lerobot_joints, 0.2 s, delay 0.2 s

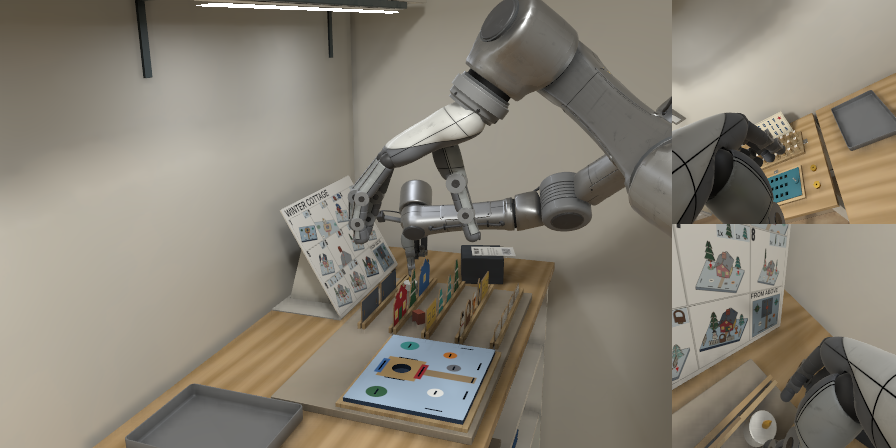R joints 30 40 -12 54 8 -82 89, 623 -674 874, 0 4 -100, -2 -100 -4, 27, tips 14 21 134, 16 81 135, 7 47 80, -11 44 71. L joints 56 66 -35 133 61 -96 68, 589 251 1249, 0 0 -100, -100 0 0, 104, tips 9 10 133, 25 -112 135, 6 -113 135, -11 -113 131. Torso joints 850. Base. Camera 574 996 1465, 14 -95 -27, -99 -13 -3
{"right_j1.pos": 29.9, "right_j2.pos": 40.2, "right_j3.pos": -12.1, "right_j4.pos": 54.1, "right_j5.pos": 8.0, "right_j6.pos": -82.0, "right_j7.pos": 89.3, "right_grip.pos": 26, "right_thumb_x.pos": 13.7, "right_thumb_y.pos": 20.6, "right_thumb_z.pos": 134.0, "right_index_x.pos": 16.1, "right_index_y.pos": 80.9, "right_index_z.pos": 135.5, "right_middle_x.pos": 6.7, "right_middle_y.pos": 46.8, "right_middle_z.pos": 80.5, "right_ring_x.pos": -10.9, "right_ring_y.pos": 43.6, "right_ring_z.pos": 71.1, "left_j1.pos": 56.5, "left_j2.pos": 66.4, "left_j3.pos": -34.8, "left_j4.pos": 132.9, "left_j5.pos": 61.4, "left_j6.pos": -96.5, "left_j7.pos": 68.1, "left_grip.pos": 100, "left_thumb_x.pos": 8.8, "left_thumb_y.pos": 10.0, "left_thumb_z.pos": 133.1, "left_index_x.pos": 24.9, "left_index_y.pos": -112.4, "left_index_z.pos": 134.9, "left_middle_x.pos": 6.5, "left_middle_y.pos": -112.6, "left_middle_z.pos": 135.3, "left_ring_x.pos": -11.3, "left_ring_y.pos": -113.2, "left_ring_z.pos": 131.3, "t1.pos": 849.9, "forward.pos": 0.0, "left.pos": 0.0, "turn_left.pos": 0.0}

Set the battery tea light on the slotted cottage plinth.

{"right_j1.pos": 30.4, "right_j2.pos": 39.0, "right_j3.pos": -13.0, "right_j4.pos": 50.2, "right_j5.pos": 7.5, "right_j6.pos": -78.6, "right_j7.pos": 90.1, "right_grip.pos": 22, "right_thumb_x.pos": 14.2, "right_thumb_y.pos": 25.1, "right_thumb_z.pos": 134.0, "right_index_x.pos": 16.1, "right_index_y.pos": 77.4, "right_index_z.pos": 135.5, "right_middle_x.pos": 6.6, "right_middle_y.pos": 47.3, "right_middle_z.pos": 80.5, "right_ring_x.pos": -10.2, "right_ring_y.pos": 43.1, "right_ring_z.pos": 71.7, "left_j1.pos": 56.5, "left_j2.pos": 66.4, "left_j3.pos": -34.8, "left_j4.pos": 132.8, "left_j5.pos": 61.4, "left_j6.pos": -96.5, "left_j7.pos": 68.1, "left_grip.pos": 100, "left_thumb_x.pos": 8.8, "left_thumb_y.pos": 10.0, "left_thumb_z.pos": 133.1, "left_index_x.pos": 24.9, "left_index_y.pos": -112.4, "left_index_z.pos": 134.9, "left_middle_x.pos": 6.5, "left_middle_y.pos": -112.6, "left_middle_z.pos": 135.3, "left_ring_x.pos": -11.3, "left_ring_y.pos": -113.2, "left_ring_z.pos": 131.3, "t1.pos": 849.8, "forward.pos": 0.1, "left.pos": 0.1, "turn_left.pos": 0.0}
